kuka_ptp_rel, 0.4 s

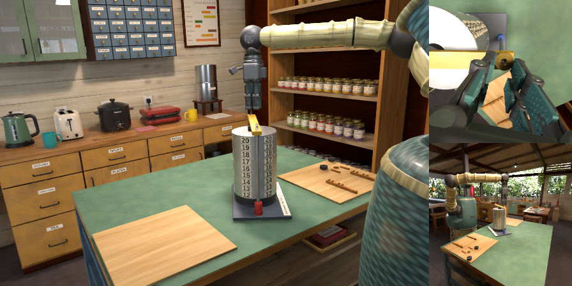R joints 134 19 61 75 -48 -91 -2, 800 -36 340, 0 1 -100, 73 -68 0, 23. Torso joints 536. Camera -212 561 529, 88 -38 -27, -41 -91 -6

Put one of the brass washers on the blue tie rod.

PTP_REL {A1 0.42, A2 0.89, A3 -0.26, A4 1.55, A5 -0.05, A6 0.49, A7 0.34}
GRIP(16.9)
